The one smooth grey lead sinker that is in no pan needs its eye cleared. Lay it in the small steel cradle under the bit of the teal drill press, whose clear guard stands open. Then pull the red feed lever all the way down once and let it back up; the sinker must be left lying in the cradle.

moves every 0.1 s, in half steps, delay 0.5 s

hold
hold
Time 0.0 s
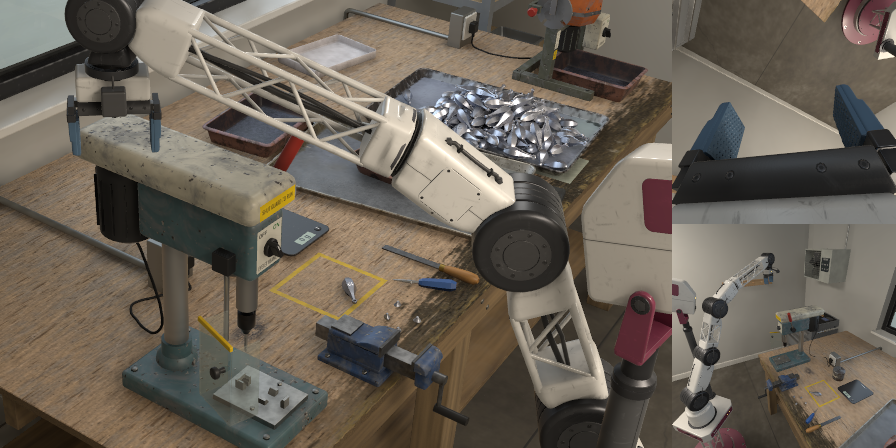C530 R442663575500600500598500521094e583681563

R500500500
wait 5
Re496508500
hold
Re492514500
hold
Re490518500
Re490520500
Re486526502
Re484532502
Re478542502
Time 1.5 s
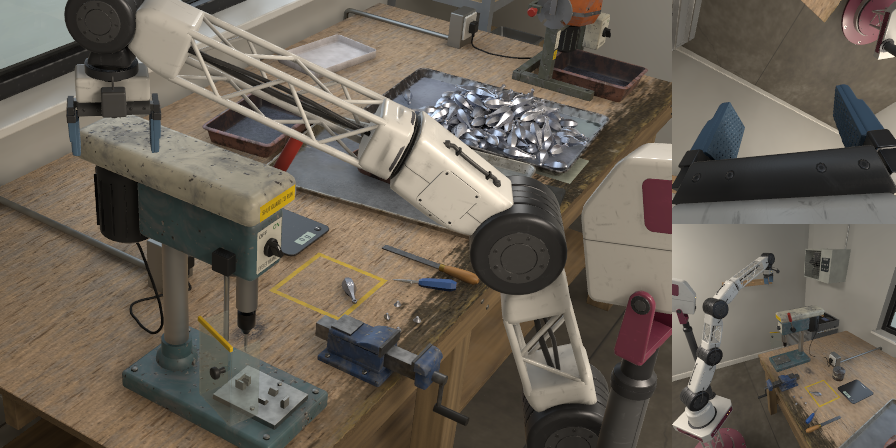C530 R442663575500600500598500521094e582683563

Re474550502
R502500500500500500468e474554502
R508504506e484552504
R518508512e500546506
R542518525500498500500e532534508
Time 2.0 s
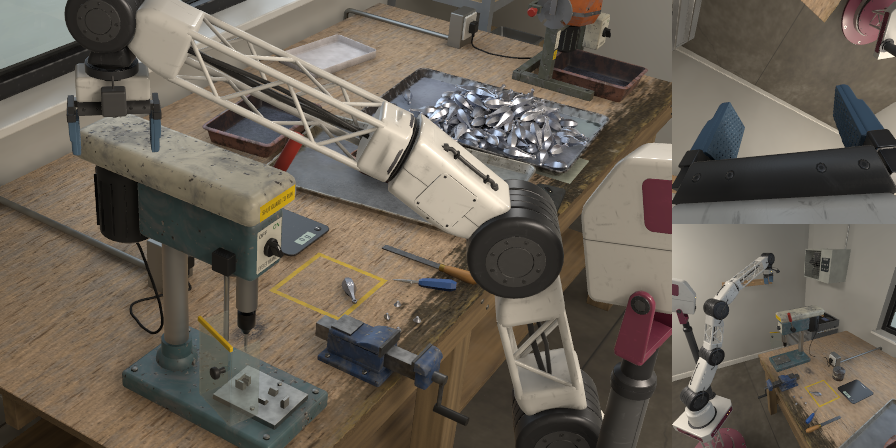C530 R442663575500600500598500521094e581683563

R560526537500496502500e562522509
R500500500500500500500
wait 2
R504492500
R496504500
hold
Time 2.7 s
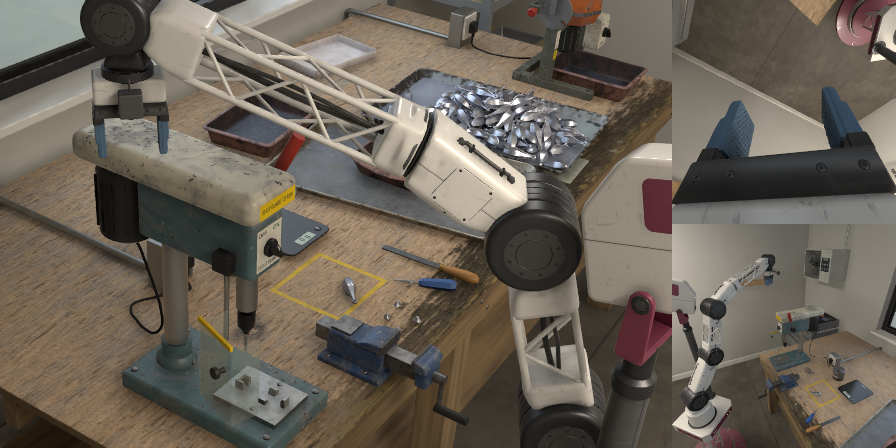C530 R450666580502600500597498523062e589680564

R502500506
R502502516
R506502538500498500500e510488512
R511504564e514482520
R517502588500494500500e518482528
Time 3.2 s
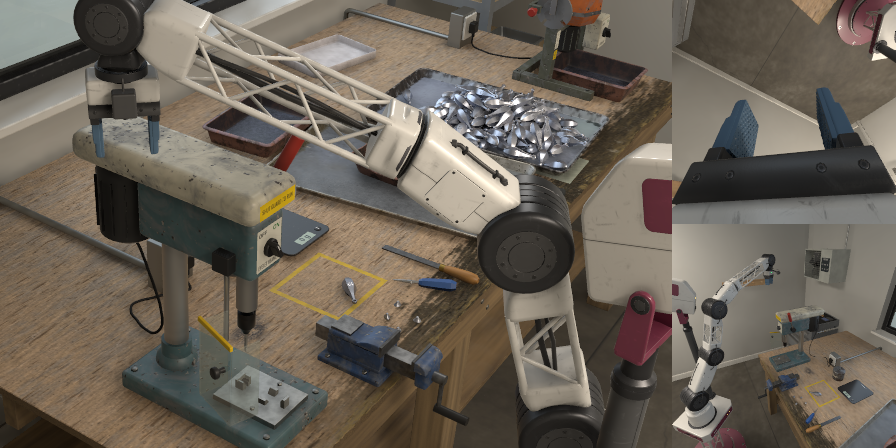C530 R446665578502600500598498522062e585682564

R517506602498488500500
R521506610498482502500
R519508612498478502500
R521506612500474502500
R519508612500470502500
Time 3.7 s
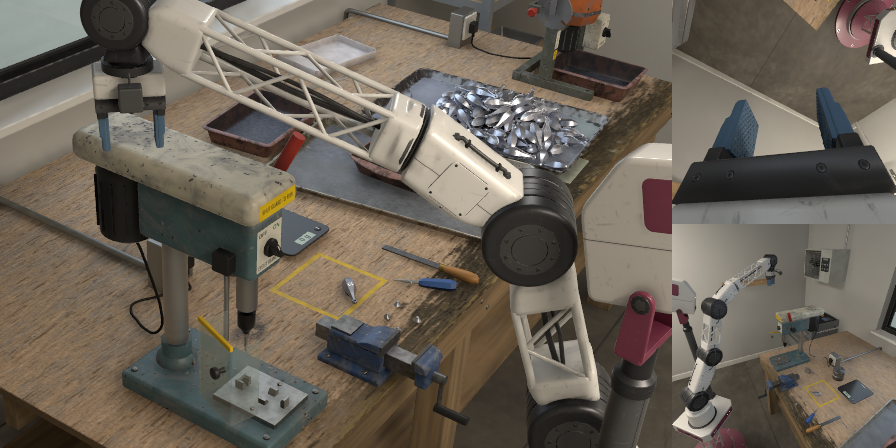C530 R447666588503600500597498523062e588679568

R521508612502464506500
R521512612502458508500
R523516612506456508500
R523520610508454510500
R525522608510452512500
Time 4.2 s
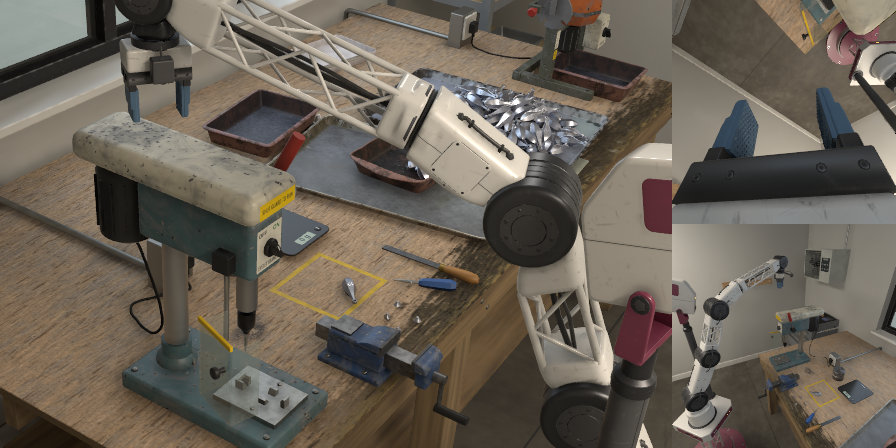C530 R452667614502600498592499539062e590678577

R527526608512450512500
R529532606514450510500
R531536604516452508500
R533542602518452506500
R535548600518452506500
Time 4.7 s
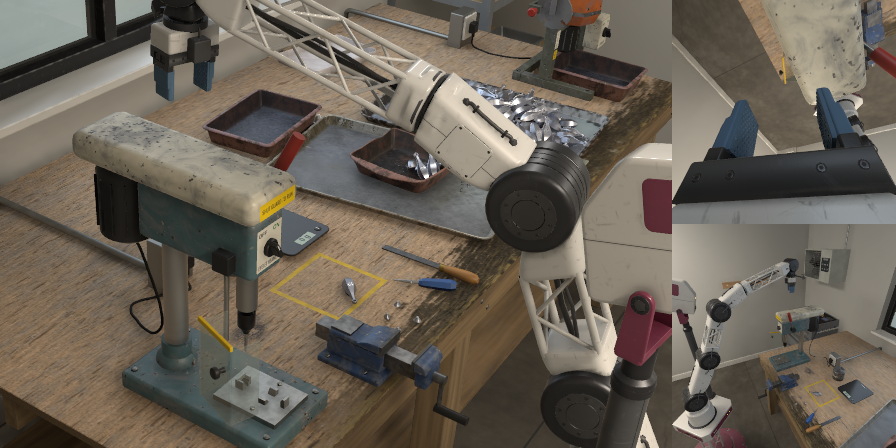C530 R457671644495600501571503571062e594678586

R537552594518452504500
R541556587516454500500
R541564583514454498500
R543568581512452496500
R547570573510452494500
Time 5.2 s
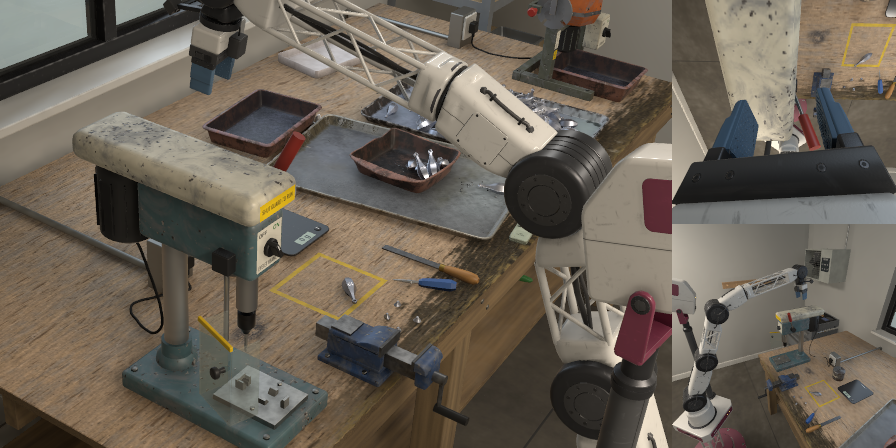C530 R465680672484598508532497595062e602676592

R547576567508452490500
R549582561506452488500
R551586555502452488500
R551588549496452488500
R553592545494452486500
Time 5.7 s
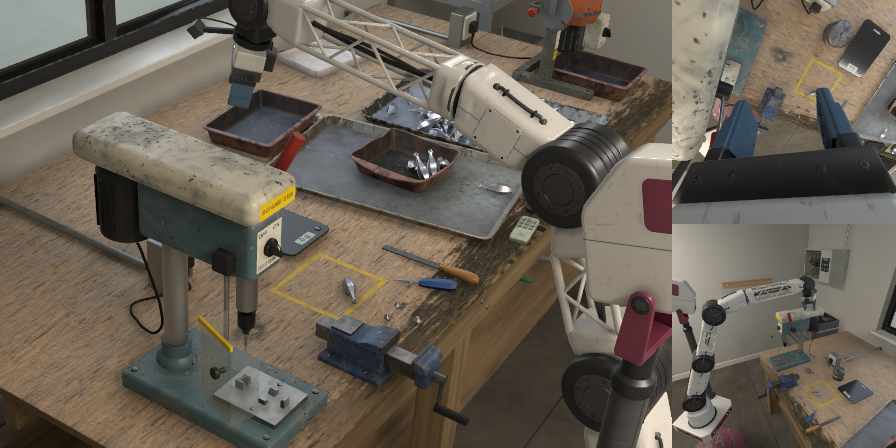C530 R477697698479597513484484597062e610674598

R552592537492452486500
R554596531488450486500
R554596529484450488500
R552596527484450490500
R552598527482450492500
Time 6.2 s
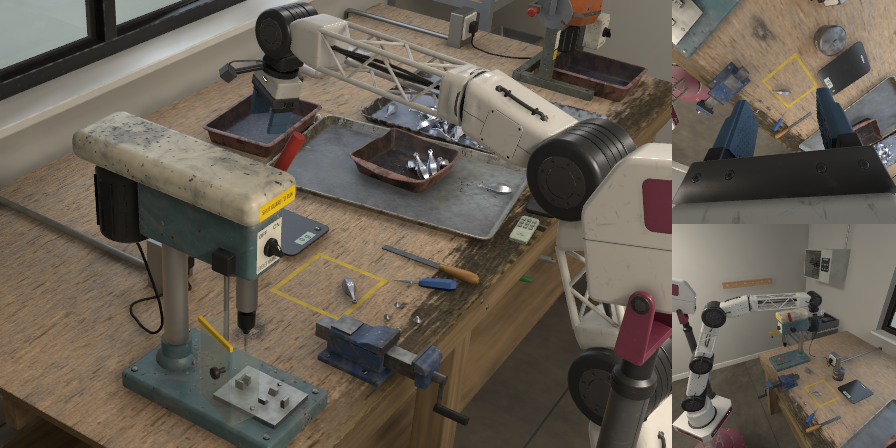C530 R490720713485599506442486580062e612675604

R552596527482450494500
R554598527480452496500
R552596527482454500500
R552596527484456502500
R550596527486460504500
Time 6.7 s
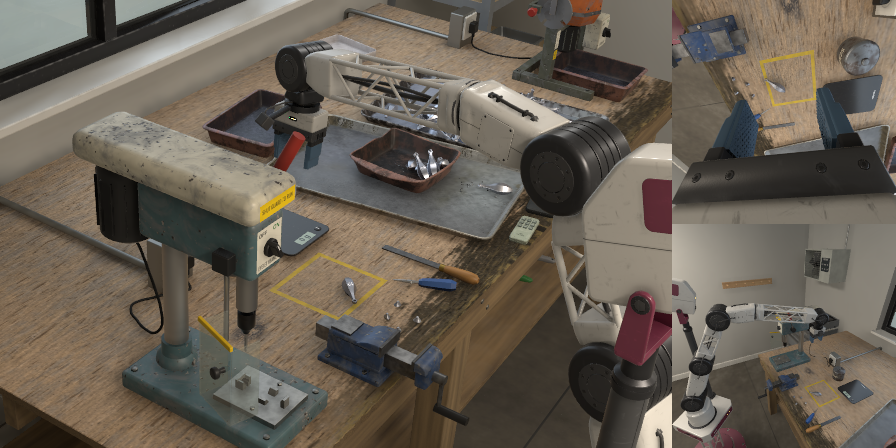C530 R504746722496599489411502547062e611679613

R548598529488466504500
R546596531490470506500
R542600531492474506500
R540600533496480506500
R536604534498486504500
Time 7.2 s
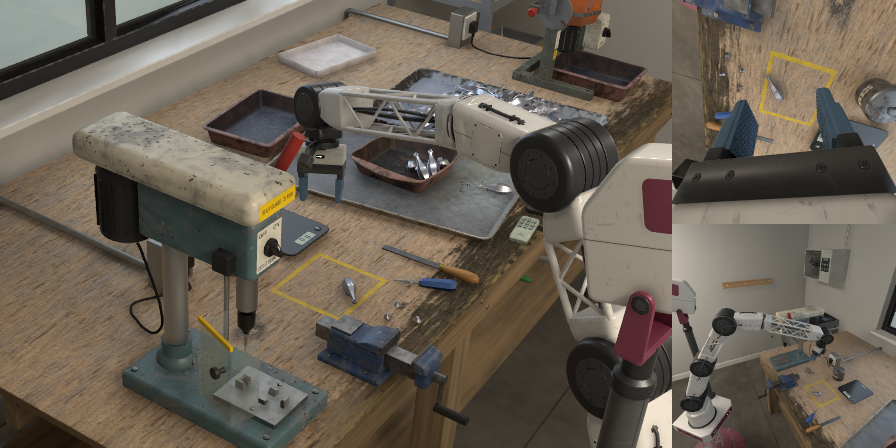C530 R517769728505597474401507508062e609684622

R532602536498490502500
R526596534
R520588530500498500500
R514564522
R510544516
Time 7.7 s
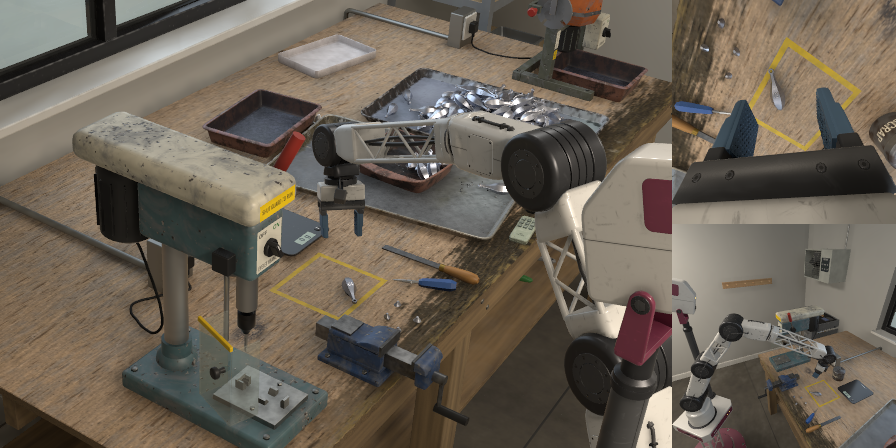C530 R530798738508594468402501480062e608692636

R504520508
hold
R500500500
hold
hold
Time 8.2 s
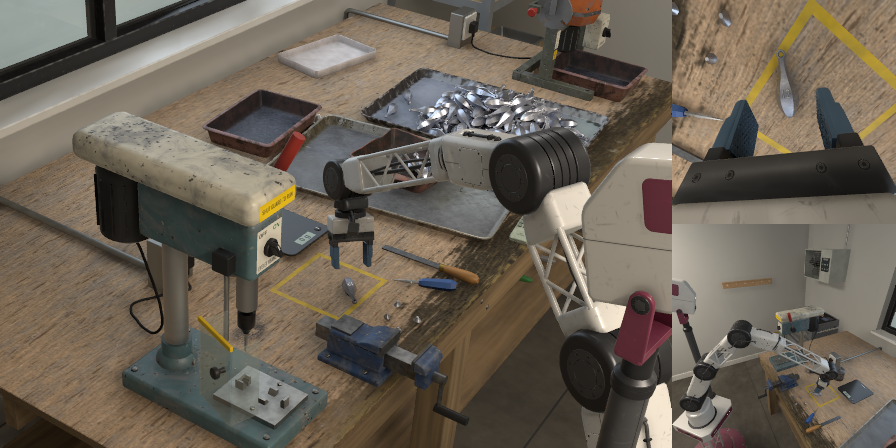C530 R535820745508594467403500477062e605700646

R500504498
R498510494
R498518490500502502500
R498528488
R498534490502502500500
R498536492
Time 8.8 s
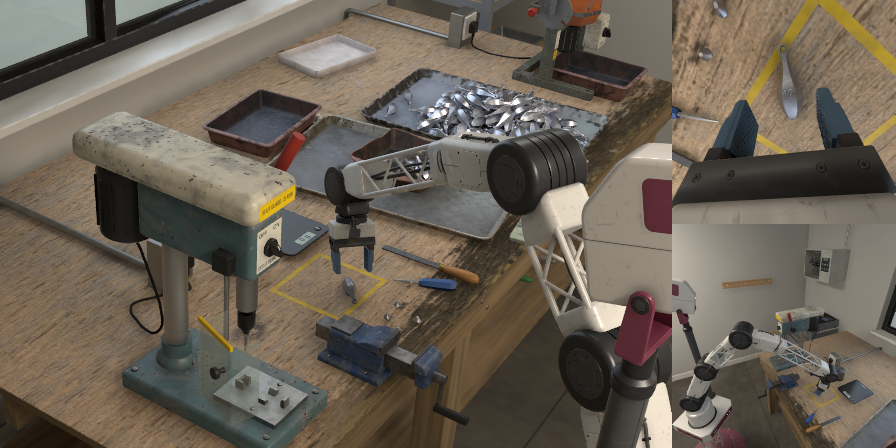C530 R536822746508594467403500477062e605700646

R500528496
R500524498
R500514500
hold
hold
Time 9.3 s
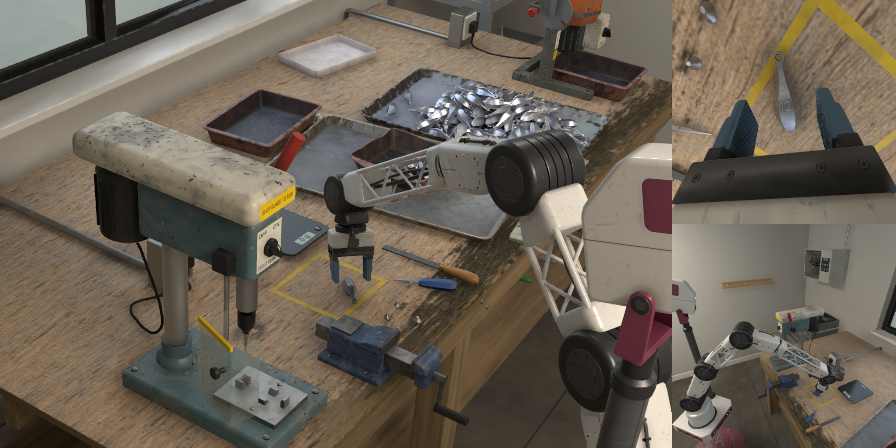C530 R535828744507594468402500478062e604701646

R500500500500500500460
R500500500500500500460
R500500500500500500460
R500500500500500500460
R500500500500500500460
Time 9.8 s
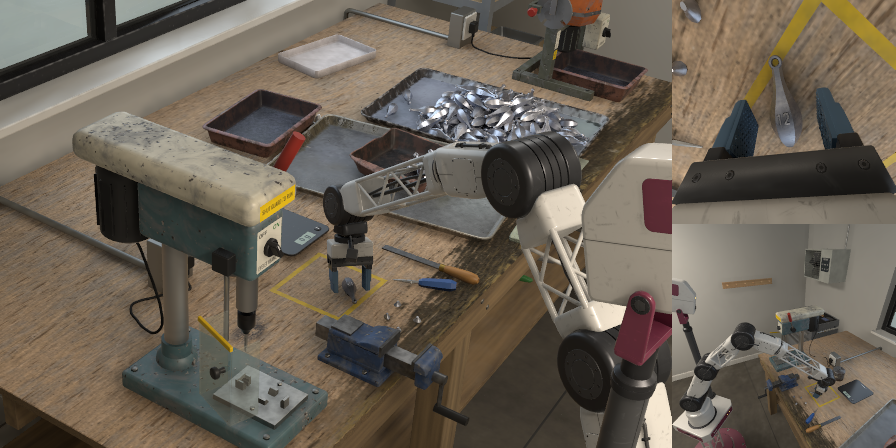C530 R535833743507594468402500478062e603702648

R500500500500500500468
hold
R500492498
R500482496
R500458492
R500434486500502500500
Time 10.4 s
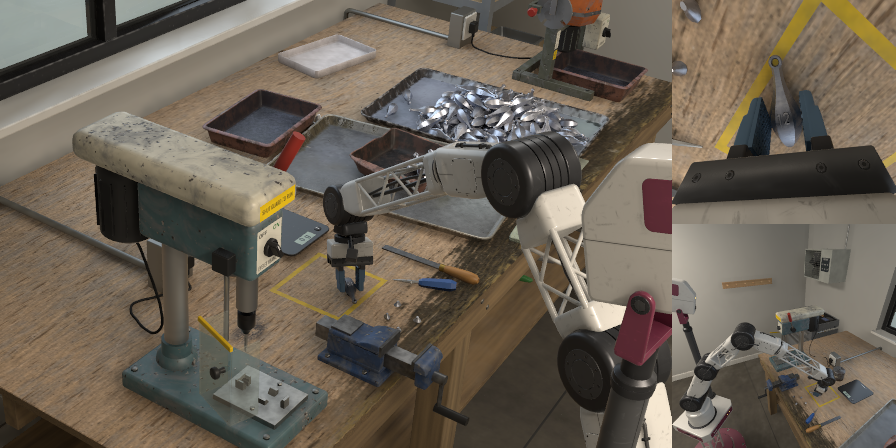C530 R535833743507594468402500478031e603702648

R498412474502510500500
R495404458506520498500
R493406442512532496500
R491422426518542496500e537430410
R491442420524550500500
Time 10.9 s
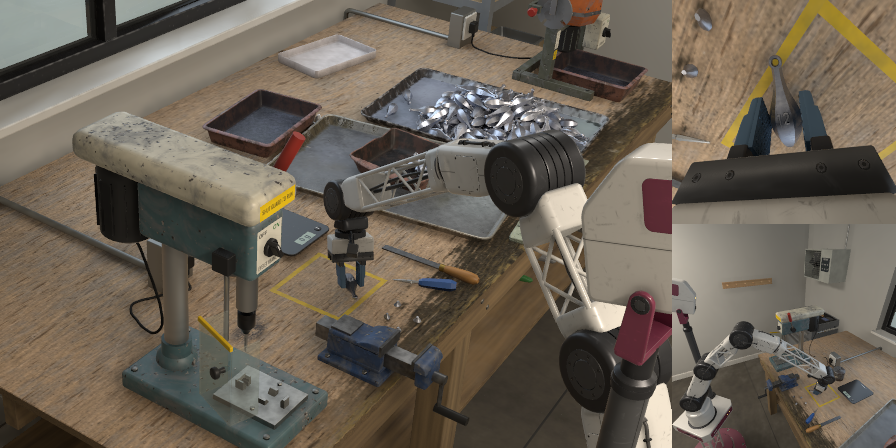C530 R535827741507594468402500478031e604701646

R493460420528556504500
R491474420528556508500
R493484418526556510500
R491488416524556514500
R491490416522558518500
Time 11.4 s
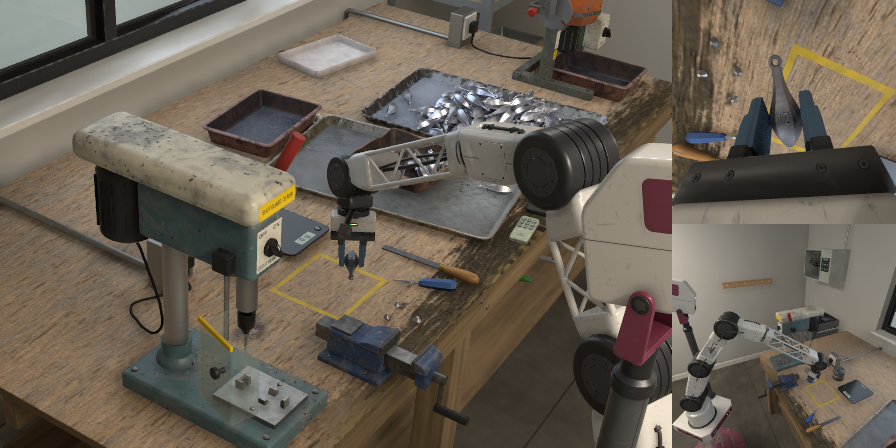C530 R534805727502597477400503506031e612686628

R491492414516558520500
R493492410510558520500
R493492406502558522500
R491492404496560522500
R491492402490560520500
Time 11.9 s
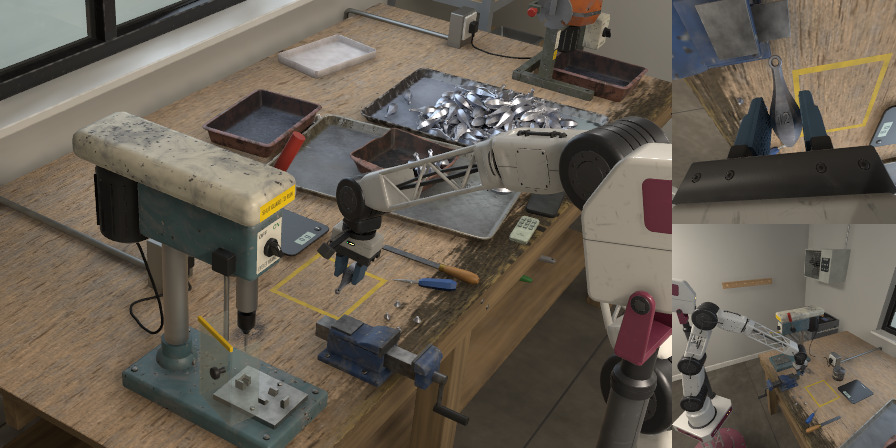C530 R532800705487599505417487554031e624673602

R493494400484558516500
R493494400480558514500
R493492400478558512500
R493492400476558512500
R495494398478560512500
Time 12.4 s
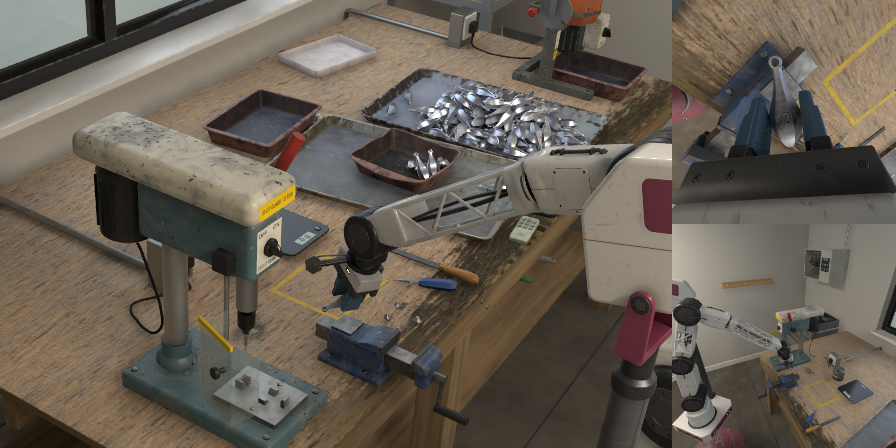C530 R530799681476595519461472588031e636667582

R489496396482558510500
R479500392486552510500
R457510405490540510500
R431524425494530508500
R419534457496518506500
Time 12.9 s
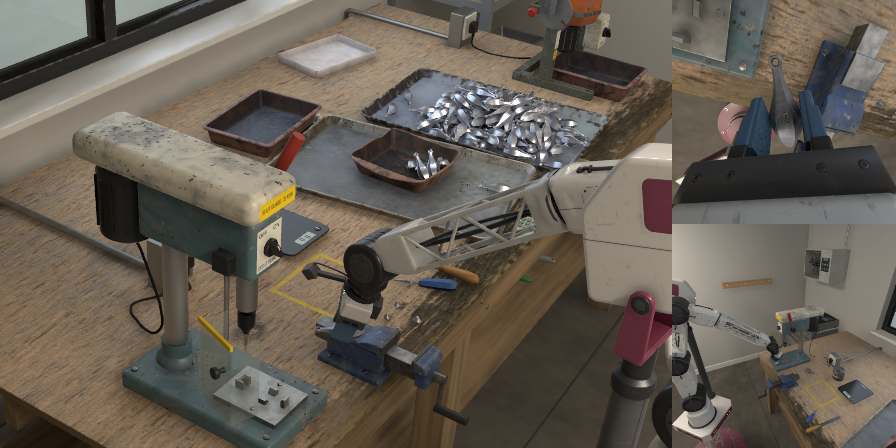C530 R528797654473595516515488598031e645664569

R420536487
R436530505
R456522509
R476508506
R492502502
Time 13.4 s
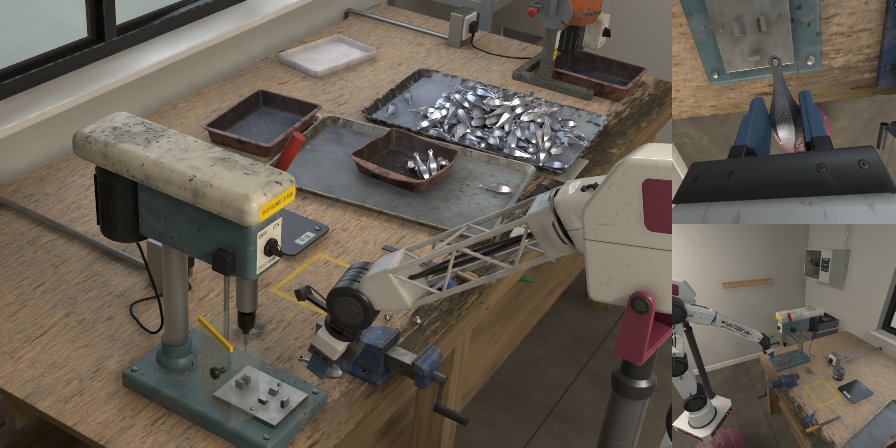C530 R517800630472594519552499585031e648664564

hold
hold
R498498502
R492502504
R486508508500502500500
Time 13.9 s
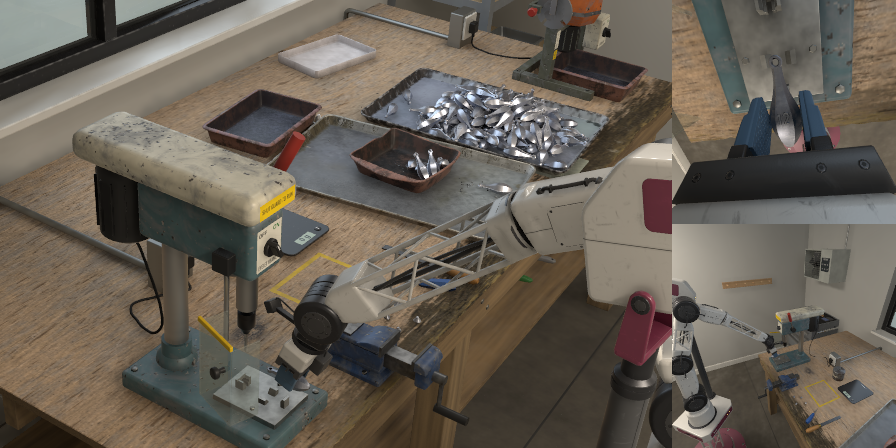C530 R505807630471594518553500585031e634666569

R472516516
R462524522
R460530523
R464530520
R474526516500502500500
R484524510
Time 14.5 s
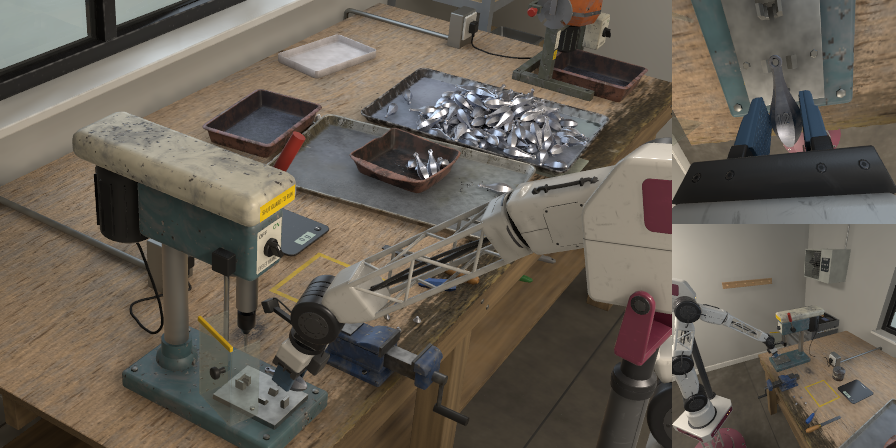C530 R503808631471594518554500584031e632667570

R492518504
R496516502
hold
R500502500
hold
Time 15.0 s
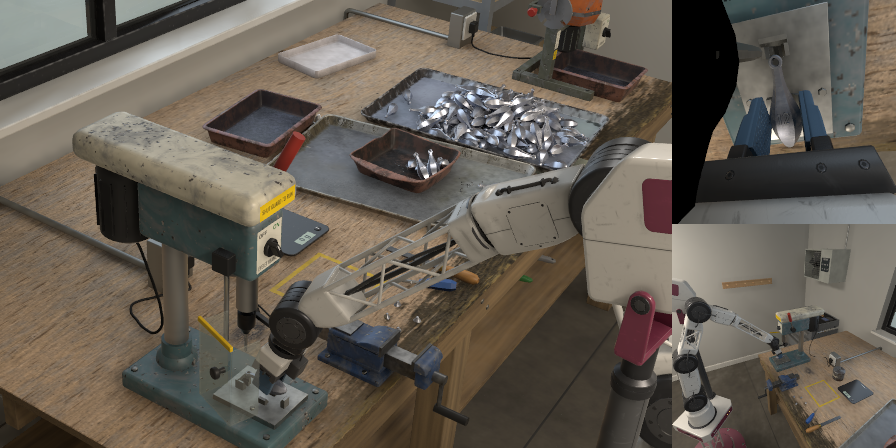C530 R494815636472594518554500584031e619670576

hold
R500500500500500500519
hold
hold
hold
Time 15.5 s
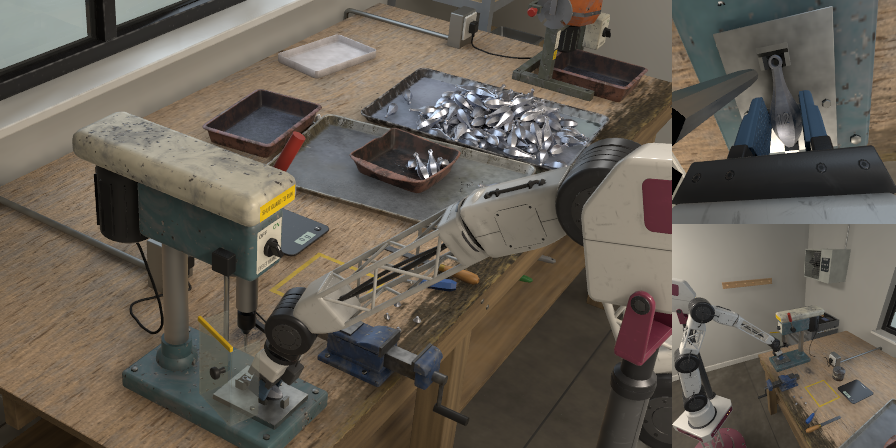C530 R493819637472594519555500584031e616672578

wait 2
R502498500
R506490496
R512480492
R522462488
R532444484
R542424483
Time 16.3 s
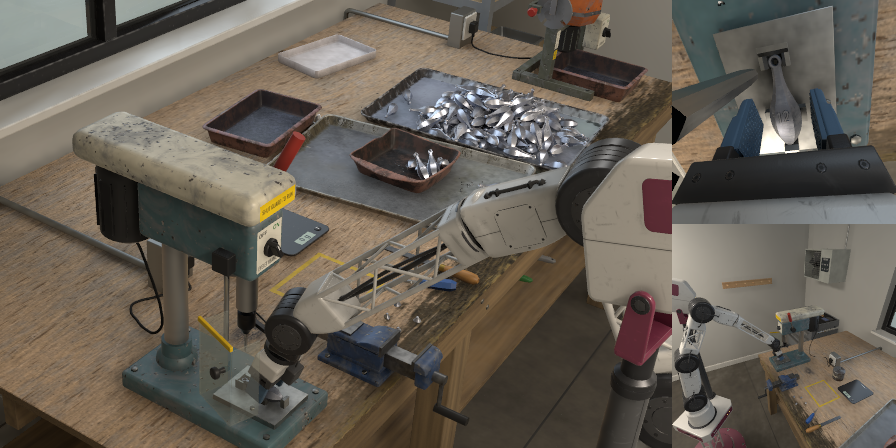C530 R493819637472594519555500584050e616671578

R550414487
R554406499498498502500
R554404509496498502500
R552406515494498504500
R548406517494498504500
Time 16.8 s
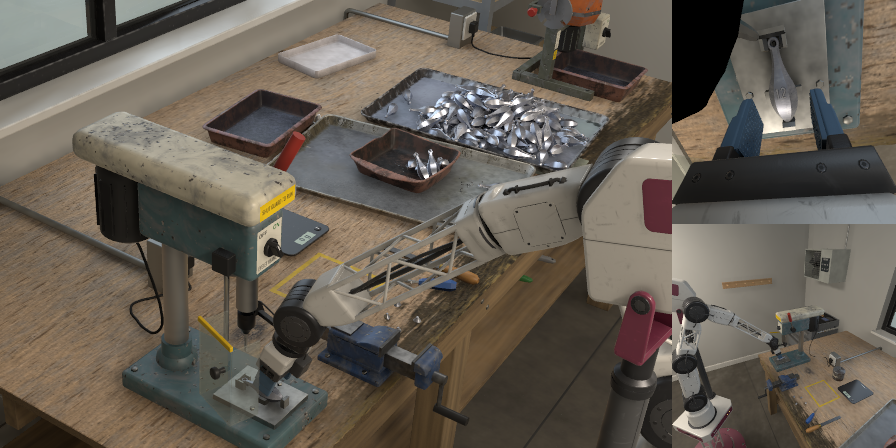C530 R497811635471594519555500584050e625669574

R544404519494496504500
R538402520494496504500
R532398518492496504500
R526396520492496504500
R518394520494496506500
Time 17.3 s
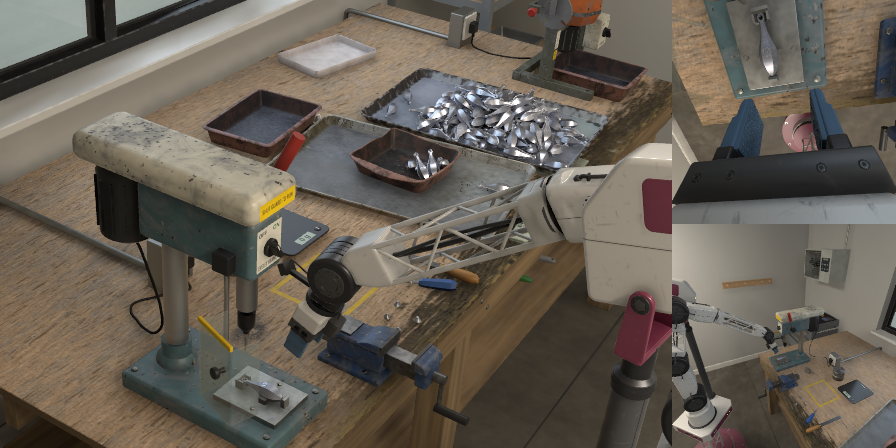C530 R512784636469594515553504584050e652663562

R514394518494498506500
R508394518494498504500
R506392520494496504500
R502394518492496506500
R500394520492496506500
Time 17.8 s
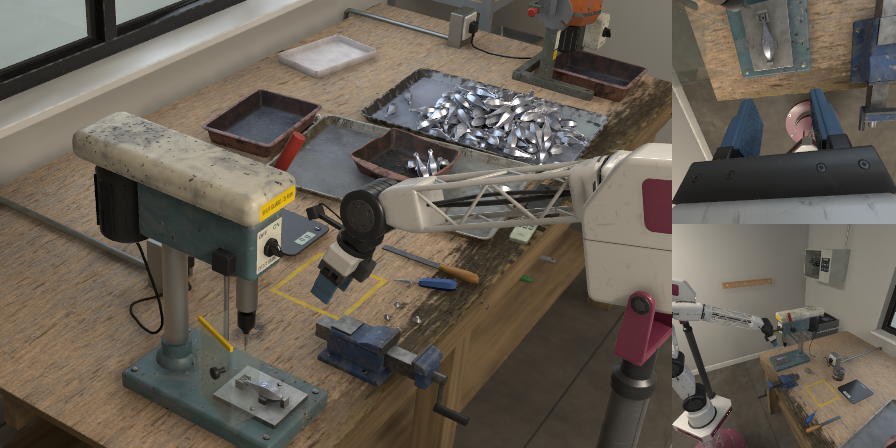C530 R521757641464593508550512586050e665662555

R494394522494498504500
R484400528496498504500
R462416538
R441438547498498502500
R427470549
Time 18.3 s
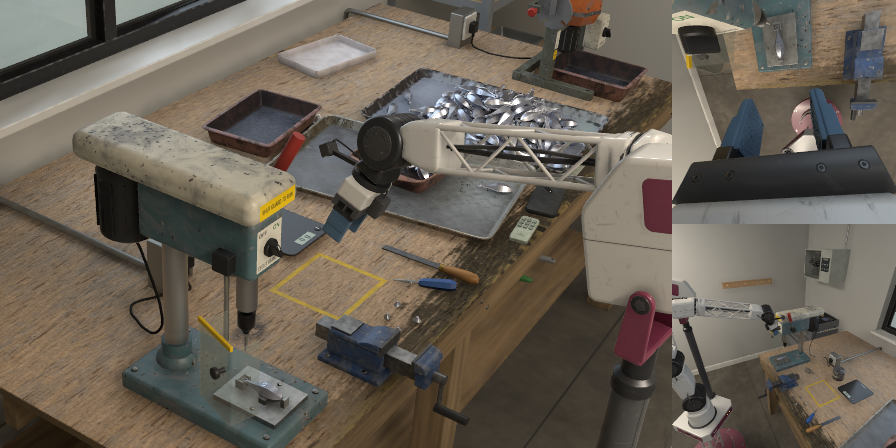C530 R523728646459591501546520586050e668662552

R427492545
R438504537
R452506527
R466504518
R476504514
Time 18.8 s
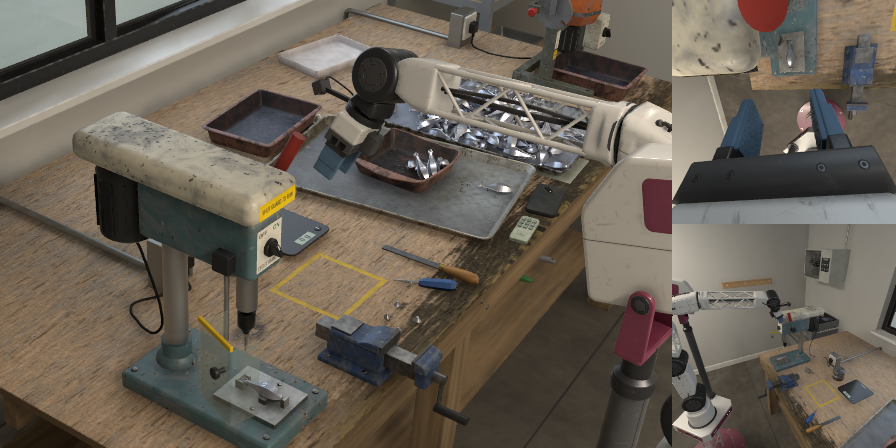C530 R516707654457590498544523587050e660661558

R488502508
hold
hold
hold
R500500500500500500460
